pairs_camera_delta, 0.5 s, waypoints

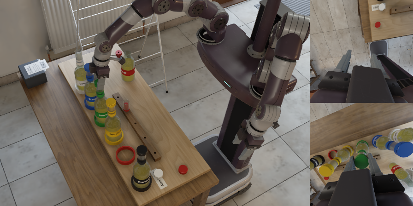R -247 -86 1602, -20 68 70, -39 -71 58, 40. L 317 171 1357, -24 64 73, -17 -77 62, 60. Base. Camera 1478, 4 -64 -77

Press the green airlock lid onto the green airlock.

R: position x=+0 y=+3 z=+3 rotation rx=+0.6 ry=+0.0 rz=+0.0 grip=-10 | L: position x=+0 y=+0 z=+0 | base forward=+0 left=+0 turn_left=+0.0
